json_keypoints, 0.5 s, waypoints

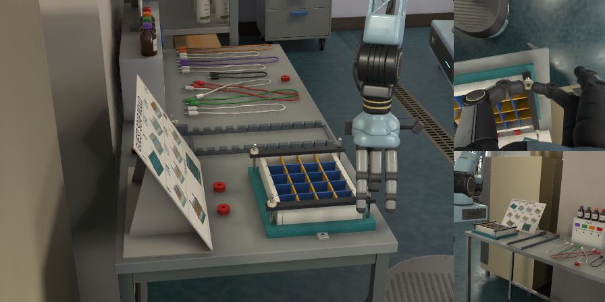R 384 477 988, -1 6 -100, 0 100 6, 12, tips 0 -21 158, 30 95 176, 0 14 160, -30 95 176. Base. Camera 571 1829 1736, 9 -89 -44, -100 -9 -2
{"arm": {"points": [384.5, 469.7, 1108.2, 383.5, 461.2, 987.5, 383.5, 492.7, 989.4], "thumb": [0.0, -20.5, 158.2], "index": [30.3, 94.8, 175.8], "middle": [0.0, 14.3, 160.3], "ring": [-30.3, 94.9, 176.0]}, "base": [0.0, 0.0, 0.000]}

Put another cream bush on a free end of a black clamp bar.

{"arm": {"points": [385.4, 468.5, 1105.7, 384.5, 465.8, 985.3, 384.5, 485.7, 986.5], "thumb": [0.0, -13.7, 154.9], "index": [30.3, 94.9, 175.7], "middle": [0.0, 4.8, 155.5], "ring": [-30.3, 94.5, 176.2]}, "base": [-0.1, 0.0, 0.000]}
